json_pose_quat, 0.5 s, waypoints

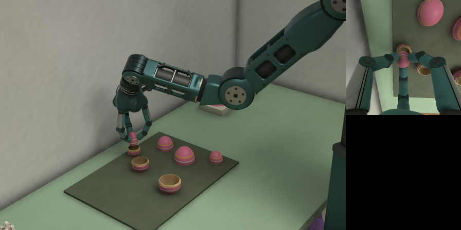R 450 392 76, 0 0 -100, -100 2 0, 21, tips 0 -19 152, 16 9 152, -16 9 152. Base. Camera -865 879 869, 80 -38 -46, -44 -90 -3
{"arm": {"position": [0.450, 0.392, 0.076], "rotation": [0.000, -0.701, 0.713, 0.000], "gripper": 0.021, "thumb": [0.000, -0.019, 0.152], "index": [0.016, 0.009, 0.152], "middle": [-0.016, 0.009, 0.152]}, "base": [0.000, 0.000, 0.000]}

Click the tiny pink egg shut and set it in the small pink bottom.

{"arm": {"position": [0.450, 0.392, 0.047], "rotation": [0.002, -0.701, 0.713, 0.000], "gripper": 0.005, "thumb": [0.000, -0.011, 0.149], "index": [0.005, 0.003, 0.147], "middle": [-0.005, 0.003, 0.147]}}
